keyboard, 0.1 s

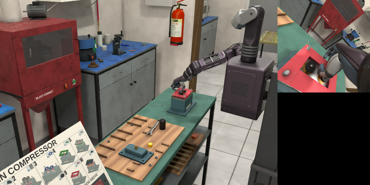R 244 666 1579, -2 100 4, -86 -4 50, 12, tips 14 22 91, 14 55 92, 6 37 55, -9 36 49, -18 34 45. Base. Camera 775, 0 39 92, 100 0 0

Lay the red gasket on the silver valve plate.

> f2 x12
